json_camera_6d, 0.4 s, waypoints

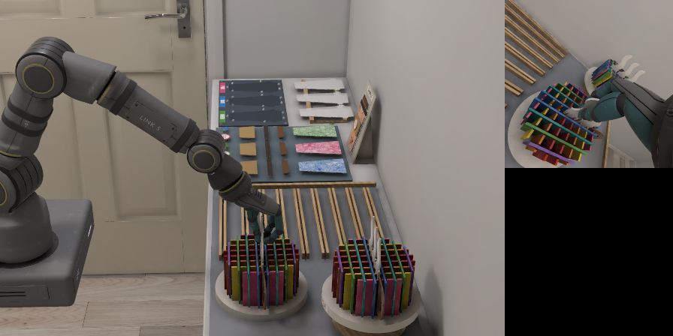R 20 132 1544, -2 86 51, 99 7 -8, 0, tips 12 32 106, 19 42 105, 4 45 104. Base. Camera 1811, 0 -87 -49
{"arm": {"position": [0.020, 0.132, 1.544], "rotation": [0.104, -0.510, 0.854, 0.994, 0.074, -0.077], "gripper": 0.000, "thumb": [0.012, 0.032, 0.106], "index": [0.019, 0.042, 0.105], "middle": [0.004, 0.045, 0.104]}, "base": [0.000, 0.000, 0.000]}

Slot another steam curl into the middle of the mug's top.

{"arm": {"position": [0.020, 0.149, 1.553], "rotation": [0.107, -0.513, 0.852, 0.994, 0.077, -0.079], "gripper": 0.003, "thumb": [0.010, 0.029, 0.102], "index": [0.017, 0.049, 0.106], "middle": [0.003, 0.040, 0.104]}, "base": [0.000, 0.000, 0.000]}
